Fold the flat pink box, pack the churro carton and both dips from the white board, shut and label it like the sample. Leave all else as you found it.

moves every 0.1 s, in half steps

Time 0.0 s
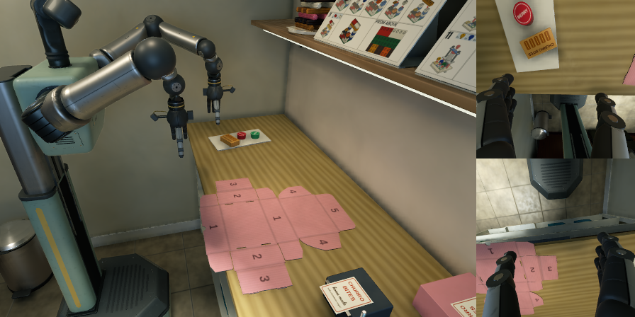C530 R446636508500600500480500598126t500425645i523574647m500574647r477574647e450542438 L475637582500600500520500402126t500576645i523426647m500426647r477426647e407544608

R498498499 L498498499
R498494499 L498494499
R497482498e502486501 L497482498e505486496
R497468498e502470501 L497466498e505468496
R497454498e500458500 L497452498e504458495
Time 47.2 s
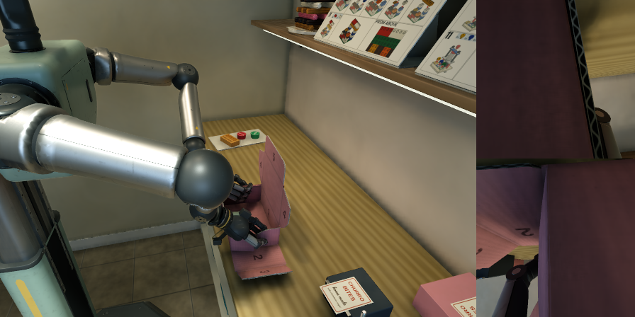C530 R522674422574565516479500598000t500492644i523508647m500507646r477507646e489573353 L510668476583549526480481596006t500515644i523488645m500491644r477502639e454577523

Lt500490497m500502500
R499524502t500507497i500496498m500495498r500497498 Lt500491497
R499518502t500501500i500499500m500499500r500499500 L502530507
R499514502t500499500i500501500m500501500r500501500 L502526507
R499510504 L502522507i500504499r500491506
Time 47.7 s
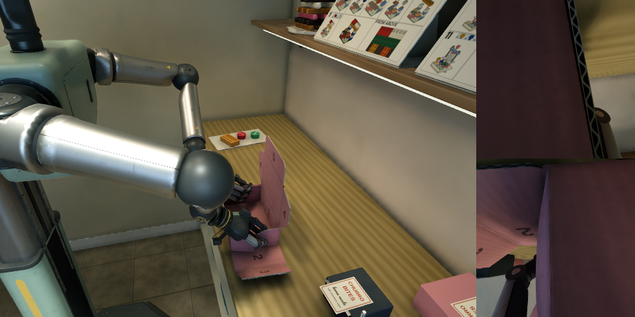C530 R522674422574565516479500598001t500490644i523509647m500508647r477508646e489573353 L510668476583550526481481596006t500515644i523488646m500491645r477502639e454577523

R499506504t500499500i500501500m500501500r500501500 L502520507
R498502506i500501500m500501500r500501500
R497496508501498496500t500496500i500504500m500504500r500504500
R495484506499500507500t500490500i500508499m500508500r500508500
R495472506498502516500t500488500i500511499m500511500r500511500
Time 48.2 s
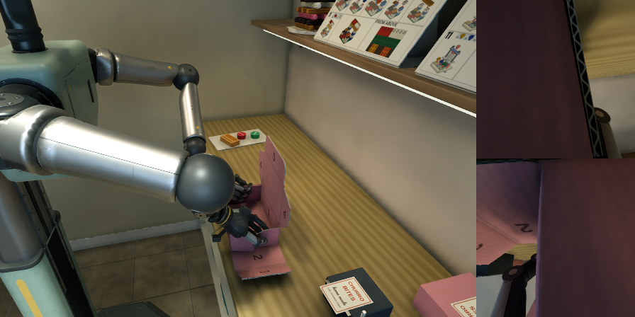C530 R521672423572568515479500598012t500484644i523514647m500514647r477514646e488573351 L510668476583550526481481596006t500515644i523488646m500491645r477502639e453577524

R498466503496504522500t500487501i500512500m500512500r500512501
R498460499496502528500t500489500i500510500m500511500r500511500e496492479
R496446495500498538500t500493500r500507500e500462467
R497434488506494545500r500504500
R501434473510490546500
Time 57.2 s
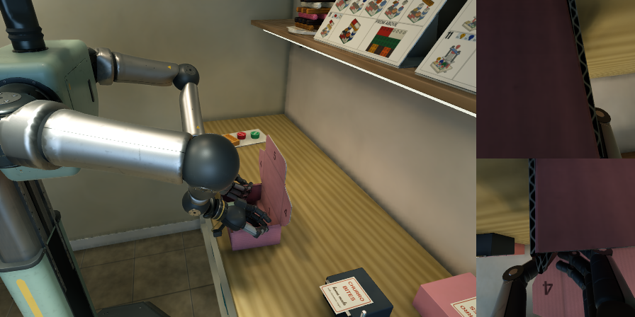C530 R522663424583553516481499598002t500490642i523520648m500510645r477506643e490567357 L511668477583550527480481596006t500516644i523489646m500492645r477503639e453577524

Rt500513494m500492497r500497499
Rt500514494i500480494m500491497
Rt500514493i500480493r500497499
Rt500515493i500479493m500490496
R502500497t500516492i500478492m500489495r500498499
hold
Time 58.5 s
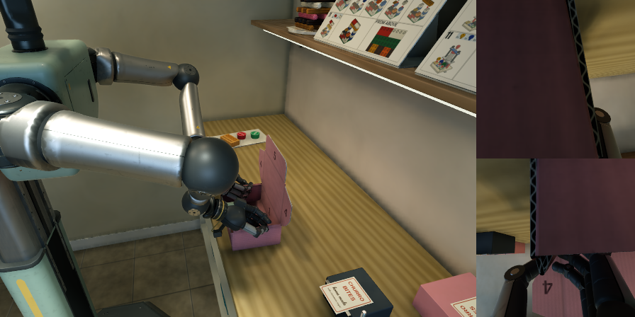C530 R522663424584552515482502598001t500491642i523520648m500510646r477499641e490570356 L511668477582550527480481596006t500516644i523489646m500492645r477503639e453577524

R501526498484500498500
R501532498483498499500t500520488r500499500 L498520499499502507500
R502538497483498502500
R502542497482498501500
R502548497482500501500
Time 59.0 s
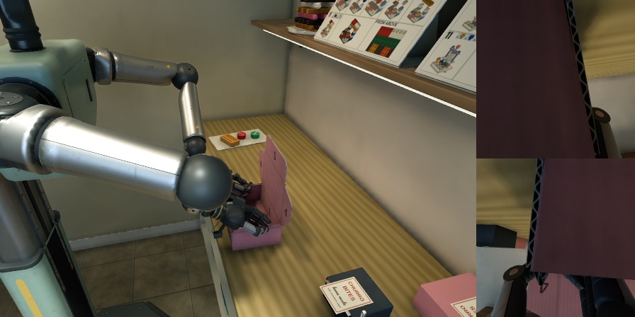C530 R522663424586550509482513597002t500490642i523519648m500510645r477499641e488577356 L511668477582550527480481596006t500515644i523488646m500491645r477503640e454576523

hold
R502546494
hold
hold
hold
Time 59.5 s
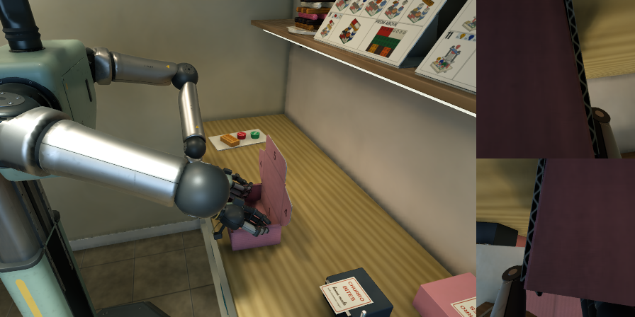C530 R522664424587550507483517597003t500489642i523517647m500510645r477499641e487581356 L510668478582550527480481596006t500515644i523488646m500491645r477502640e454576523

hold
R501532496t500519491i500485495m500489497r500502502
R501534496t500516493i500487496m500491498r500504502
R501538496t500513495i500488497m500492499r500505503
Rt500512495i500490497m500494498r500506503
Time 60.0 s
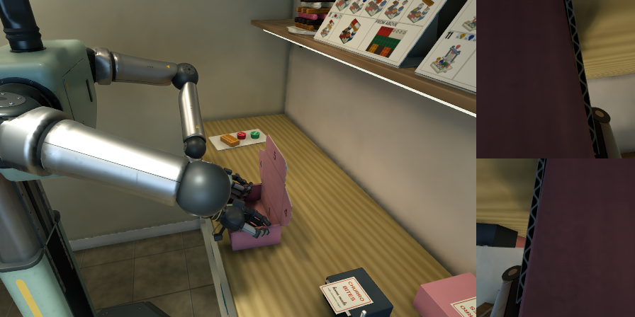C530 R522666424587549507483517597004t500488643i523513646m500509645r477498640e487581357 L510668478582550527480481596006t500515644i523488646m500491645r477502640e453577524

R501538493t500511496i500491497m500494498r500507504
Rt500511496m500495498
R501536493t500510496i500492498m500495499r500507504
hold
Rt500510496r500508504
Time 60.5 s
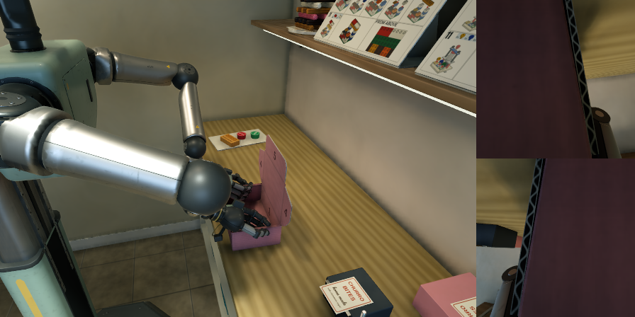C530 R522667424587549507483517597005t500487644i523513646m500510646r477499640e487581358 L511668478582550527480481596006t500515644i523488646m500491645r477502640e453577524

hold
Rt500509497i500493498m500496499r500507504 Lt500492497r500492505
R501528493t500504498i500497499m500498499r500503502 L500518497t500496499i500502500m500501500r500496503
R499524494496498505500t500499500i500500501m500499500r500500501 L500516497t500501500i500499500m500499500r500499500
R500518497i500501500m500501500r500501500 L501512498499500504500
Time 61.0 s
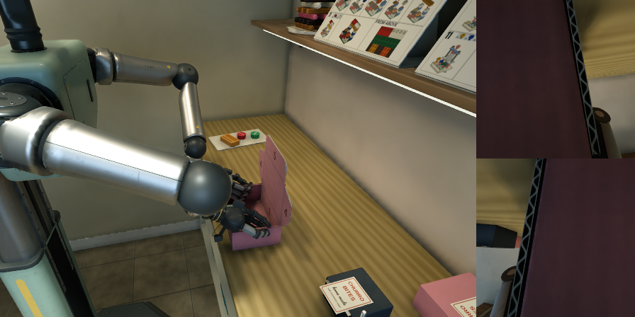C530 R522667424587550507483518597006t500486644i523513647m500510646r477498640e487581358 L511668477582550527481481596007t500516645i523488646m500491645r477503640e453577524

R500514497498500503500r500502501 L500508500500500503500
R498508496t500500499i500501500m500502500r500504502 L498504499t500500499i500498500m500498500r500496502
R497502498500500500500t500499500i500502500m500503500r500505503 L498500499500500500500t500501499i500497500m500497500r500495502
R497498500t500495500i500506500m500507501r500513505 L498498499t500505499i500494500m500493500r500487504
R498494503503500500500t500492501i500507500m500509501r500521507 L500494497t500510500i500491500m500488501r500476507
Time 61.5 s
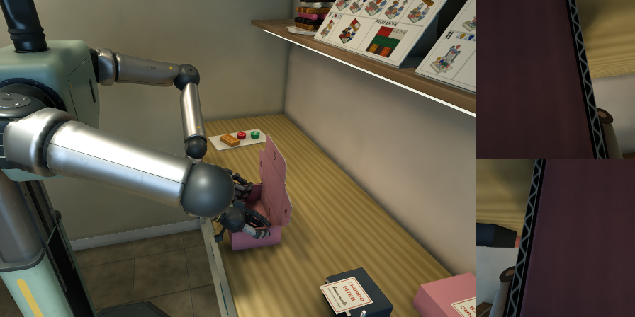C530 R523667424587549507482518597013t500483644i523516647m500513646r477500639e487582357 L511668477582550527480481596014t500519644i523484646m500487645r477501639e453577524

R498480499513502510500t500494501r500526508 L500482500486500505500t500512501i500488501m500486501r500466508
R498464496524500524500t500497500i500503500r500516504 L499466502467500513500t500512501i500488501m500486501
R495456494527500537500t500499500m500502500r500505501e503434434 L496456502458500521500t500508501r500487502e472438559
R491456495525498542500e494448429 L493456499461500528500t500503500i500495500e461450563
R490460497516498545500m500501500e494462439 L493462499469502534500t500501500m500497500e466462550
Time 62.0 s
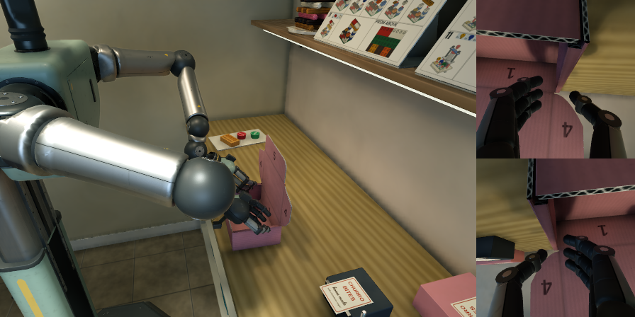C530 R522658424573566518481495598026t500477645i523521647m500520647r477522646e487571343 L510660477574567511481504598044t500532645i523470647m500471647r477470646e447566536

R492468497506496548500r500499500e494466465 L493468499476504540500e479464530
R492472497499496547500e500466487 L492472501483504545500
R491474495495496549500e503466502 L490474500486504547500
R487478497489494550500e508466522 L488476499492504549500
R487478497484494546500e512466543 L485478496498504552500
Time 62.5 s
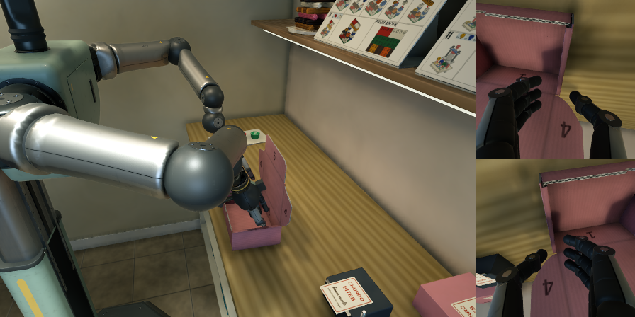C530 R518651423536591518481488597026t500477645i523521647m500521647r477521646e487561340 L507653477540591497481512598045t500532645i523469647m500469647r477470647e445556539

R482476471484492531500 L457482490500504536500
R473476431490488513500 L421486481501502516500
R464472406496486502500 L427488483
R463470398497484498500 L462492490
R467474399497484498500 L492496497
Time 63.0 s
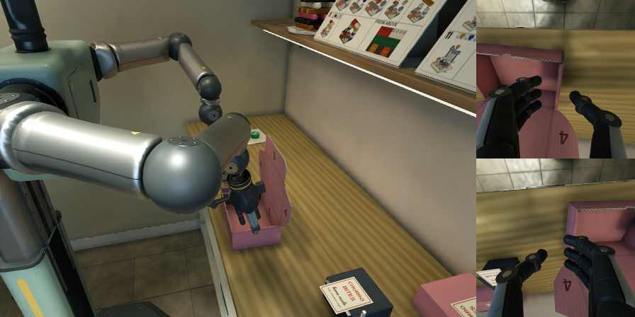C530 R512645408522597513473493596026t500477645i523521647m500521647r477521646e482555326 L494649475525597496481508598045t500532645i523469647m500469647r477470647e445552539

R472476402496484499500
R473476405496484499500e440484415 L503498500
R470474405497484498500
R467472403497484498500 L497496500
R467472403496484499500 L494496501
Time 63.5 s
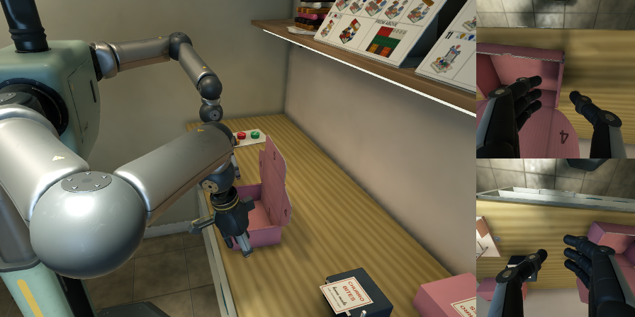C530 R504638378523596514457497590026t500477645i523521647m500521647r477521646e463552301 L495649474525597497481508598045t500532645i523469647m500469647r477470647e445552538

R467472403496484499500 L497494500
R470472405496484499500
R479482433498490499500
R490492474
hold
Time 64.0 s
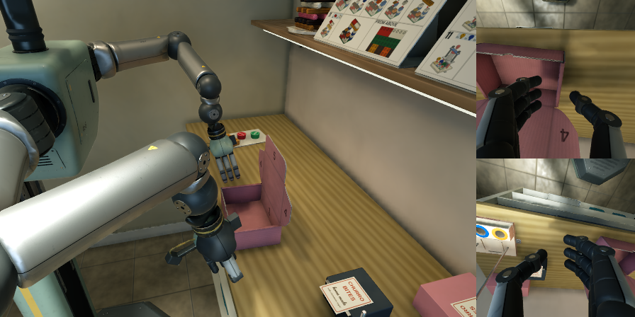C530 R497632358523596514448499585026t500477645i523521647m500521647r477521646e443554287 L494648474525597497481508598045t500532645i523469647m500469647r477470647e445552538

L499500504
hold
hold
R496498499
R494498498 L492496501
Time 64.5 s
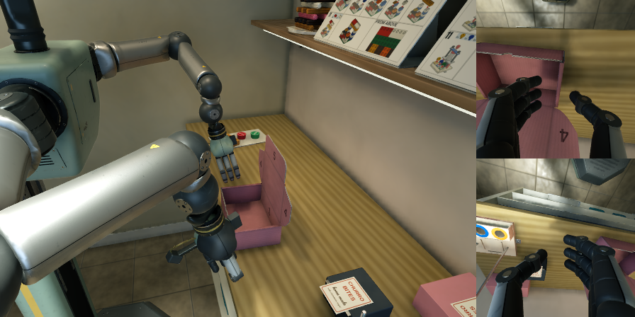C530 R498632358522596514448500585026t500477645i523521647m500521647r477521646e443554287 L494648474525597497481508598045t500532645i523469647m500469647r477470647e445552539

hold
R497498500
L498500503
R497498500
hold
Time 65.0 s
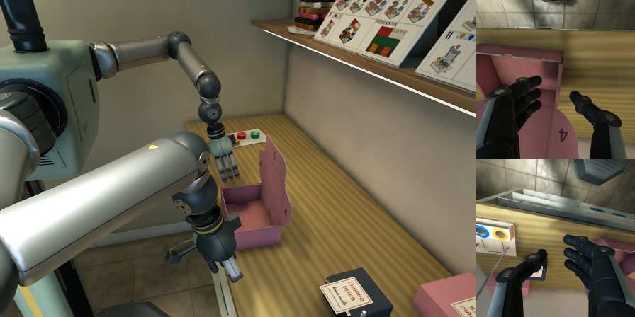C530 R497632358522596514448500585026t500477645i523521647m500521647r477521646e443554287 L494648475525597497481508598045t500532645i523469647m500469647r477470647e445552539

B499504494
B498516480
B497532462
B497544448
B496551440
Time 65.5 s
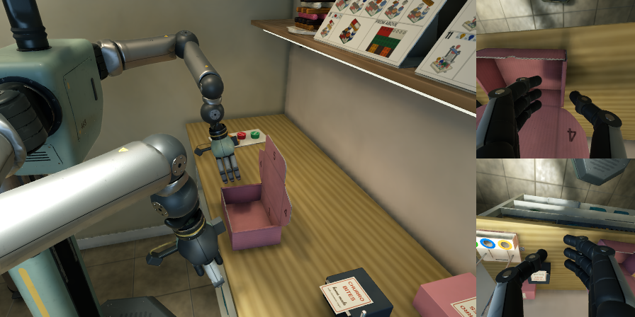C530 R490633356523596513455499589026t500477645i523521647m500521647r477521646e426554292 L495648472524597495489508599045t500532645i523469647m500469647r477470647e453552543

B496550441
B497544447
B498533459
B499519476
hold
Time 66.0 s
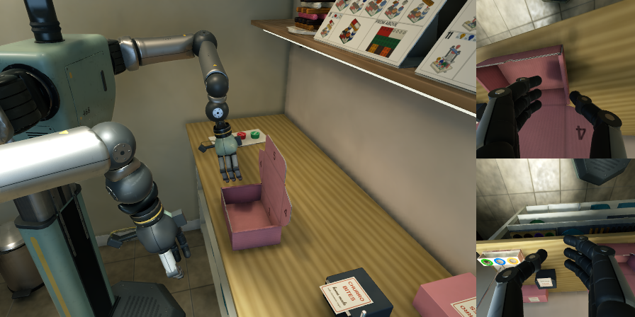C530 R470632360525596507473500596026t500477645i523521647m500521647r477521646e398554306 L498648473523597490508509599045t500532645i523469647m500469647r477470647e469552548

hold
hold
hold
hold
hold
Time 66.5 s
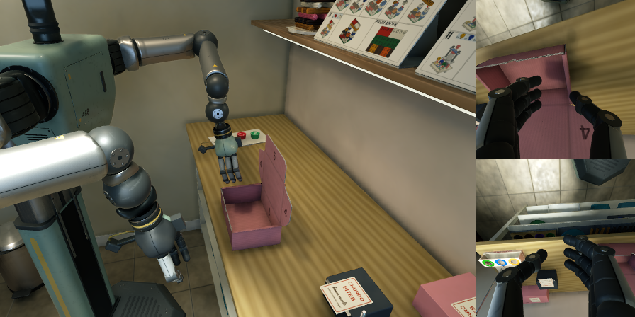C530 R470632359525596508473499596026t500477645i523521647m500521647r477521646e398554305 L498648472523597490508508599045t500532645i523469647m500469647r477470647e469552547

hold
hold
hold
hold
L493500555501510498500t500504500i500497500m500497500r500496500
